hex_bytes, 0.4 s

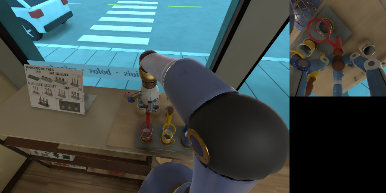R 19 466 383, 1 100 2, -12 -2 99, 18, tips 0 -16 145, 16 9 145, -15 9 145. Base. Camera 697, 0 72 70, 100 0 0

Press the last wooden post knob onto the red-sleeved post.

8037FC83B800800800F8980077084B8B586B87474F86487C800800800
